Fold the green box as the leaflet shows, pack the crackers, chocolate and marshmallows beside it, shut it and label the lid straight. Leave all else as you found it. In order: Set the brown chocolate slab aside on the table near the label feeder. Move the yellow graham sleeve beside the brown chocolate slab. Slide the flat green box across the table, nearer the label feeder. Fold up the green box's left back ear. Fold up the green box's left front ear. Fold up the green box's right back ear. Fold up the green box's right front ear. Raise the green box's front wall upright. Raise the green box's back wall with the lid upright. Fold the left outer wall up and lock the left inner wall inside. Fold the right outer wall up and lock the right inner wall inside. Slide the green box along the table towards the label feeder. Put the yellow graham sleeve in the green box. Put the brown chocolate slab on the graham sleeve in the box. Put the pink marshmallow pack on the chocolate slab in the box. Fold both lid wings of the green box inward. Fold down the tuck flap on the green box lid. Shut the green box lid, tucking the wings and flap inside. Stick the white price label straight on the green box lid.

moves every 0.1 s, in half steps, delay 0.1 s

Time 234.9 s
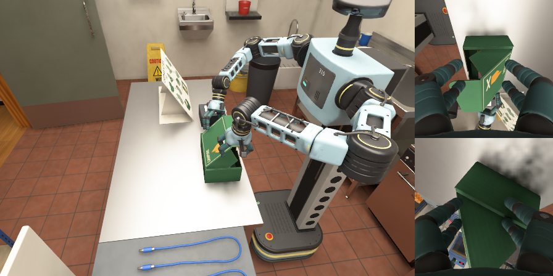C541 R513682475486578438585542533058t519463631i519537631m481537631r481457631e566619567 L529649407496597525401498490059t518538631i519462632m481462631r481538631e590591344

Rr500511500
Rm500501501r500512500
Rr500513500
Rm500502501
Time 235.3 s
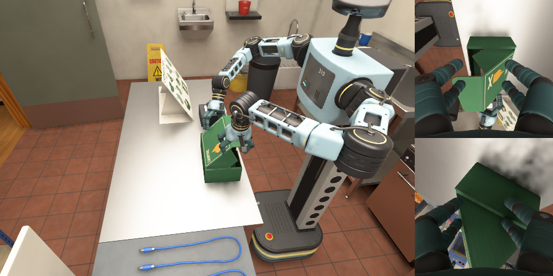C541 R513682475486578439585542533058t519463631i519537631m481537631r481458631e566619567 L529649407498597524400500490059t518538631i519462632m481462631r481538631e589591345

Rr500514499 L500500508499500499500t500506500i500494500m500494500r500506500
Rr500514499 L501500547490500493500t500514500i500486500m500486500r500514500e453484538
R503508500r500514499 L499500591480500483500e414470578
R503508500500500500500m500502501r500514499 L498502627475502477500e388466615
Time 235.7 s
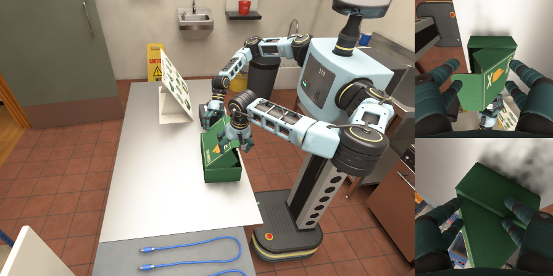C541 R512682475486578439585541533058t519463631i519537631m481537631r481460631e566618567 L529649413502598520401504490081t518549631i519452632m481452632r481548631e583589349

R503510500r500514499 L497504646472502474500
Rm500503501 L497512657478502477500
Rr500514499 L497520663483502483500
Rr500514498 L498532650489502486500e432518651
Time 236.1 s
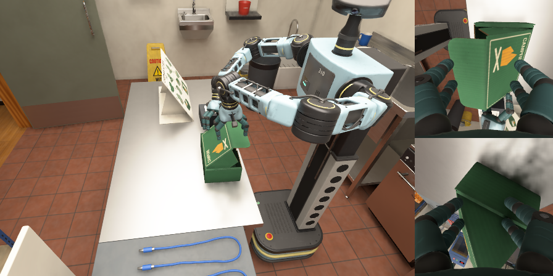C541 R512682475487577438585541533058t519463631i519537631m481537631r481461631e566619566 L528650436516599506402516490087t518551631i519449632m481449631r481551631e565586372

L497542626492502489500e452524634
Rr500514498 L498550581494502489500
Rr500514498 L500556540497500491500
Rm500504501 L503550511500500506500
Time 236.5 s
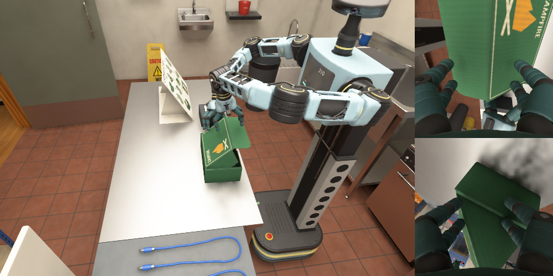C541 R512682475487577438585541533058t519463631i519537631m481537631r481462631e566619566 L528658453523597502403523490087t518551631i519449632m481449631r481551631e559591390

L506542500500500523500
L507534499498500535500
L507532499497500542500
L499540499497500542500e504482490
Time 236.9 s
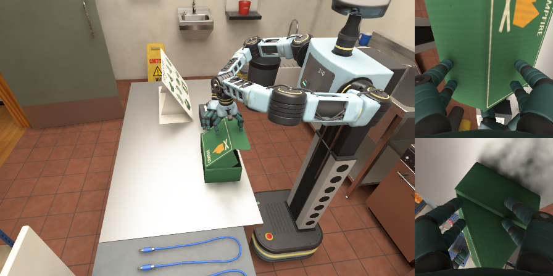C541 R512682475487578438585541533058t519463631i519537631m481537631r481464631e566619566 L528665453508600500401508490087t518551631i519448632m481448631r481551631e559591388

Rm500505501r500511499 L489550497498500538500e501492499
L476560495500500523500e497510508
Rm500506501r500508499 L468562495500500506500m500501500
Rr500506499 L473556495501500504500i500502500
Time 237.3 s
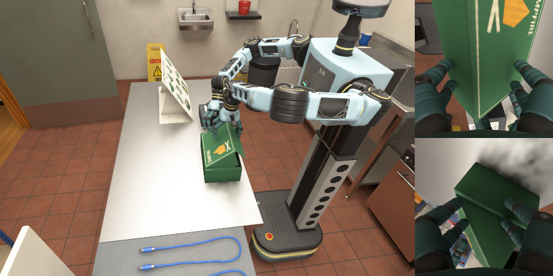C541 R513682475487578438585541533058t519463631i519537631m481536631r481469631e566619566 L525673453493600499401493490089t518551631i519447631m481447631r481551631e559591389

Rm500507501r500503500 L487548496500500511500m500502500
Rm500508501r500500501 L504538499498500521500i500503500m500503500
Rr500497501 L517530500498500524500m500504500
Rm500509501r500495501 L516520499498500518500i500503500
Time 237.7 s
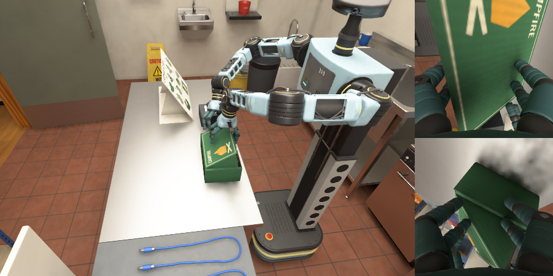C541 R513683475487578438585541533058t519463631i519537631m481535631r481471631e566619566 L524680453485599498402485490089t518552631i519447631m481447631r481552631e559593390

Rr500493500 Li500503500
Rm500510501r500494500 Li500503500m500503501
Rr500495500 Lt500497500r500497501
Rm500511501 Lr500496501
